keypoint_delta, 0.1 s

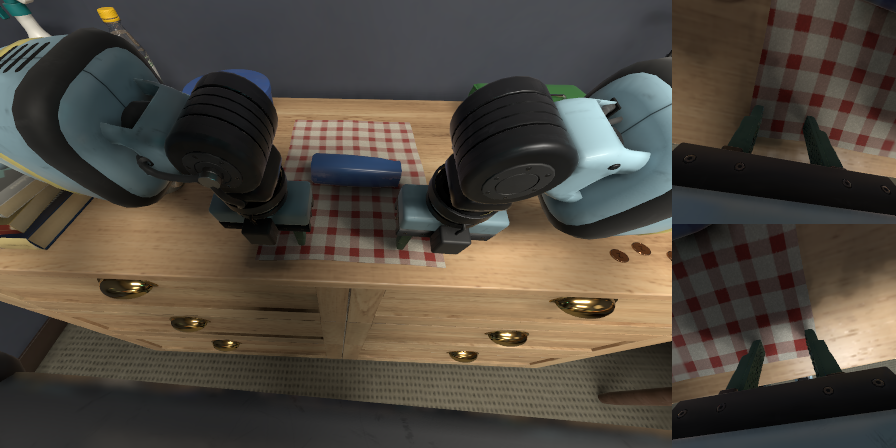R 132 313 204, 1 98 21, 100 0 -7, 51. L -85 316 218, 1 98 20, 100 0 -5, 50. Base. Head 4 53. Camera 1199, 0 79 61, 100 0 0

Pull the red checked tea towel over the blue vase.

R500505500 L500506500 E500500
